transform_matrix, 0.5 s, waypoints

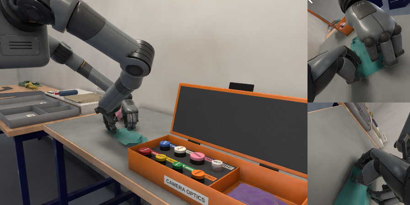R 474 89 18, 23 -1 -97, 21 98 4, 33, tips 17 22 124, 26 71 124, 6 70 125, -13 40 67. L 557 68 18, -4 -3 -100, 23 97 -4, 35, tips 16 -20 124, 26 -72 124, 6 -70 124, -13 -41 67. Camera -159 -885 397, 67 71 -21, 73 -68 0
right matrix: -0.950 0.213 0.230 0.474 0.217 0.976 -0.009 0.089 -0.226 0.041 -0.973 0.018; gripper: 0.033; thumb: 0.017 0.022 0.124; index: 0.026 0.071 0.124; middle: 0.006 0.070 0.125; ring: -0.013 0.040 0.067
left matrix: -0.973 0.227 -0.039 0.557 0.228 0.973 -0.030 0.068 0.031 -0.038 -0.999 0.018; gripper: 0.035; thumb: 0.016 -0.020 0.124; index: 0.026 -0.072 0.124; middle: 0.006 -0.070 0.124; ring: -0.013 -0.041 0.067

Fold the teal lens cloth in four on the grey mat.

right matrix: -0.950 0.214 0.229 0.473 0.218 0.976 -0.006 0.082 -0.225 0.045 -0.973 0.016; gripper: 0.017; thumb: 0.016 0.030 0.124; index: 0.025 0.064 0.124; middle: 0.006 0.061 0.125; ring: -0.013 0.040 0.066
left matrix: -0.973 0.228 -0.041 0.555 0.230 0.973 -0.034 0.060 0.032 -0.042 -0.999 0.016; gripper: 0.018; thumb: 0.016 -0.029 0.123; index: 0.025 -0.064 0.124; middle: 0.006 -0.061 0.125
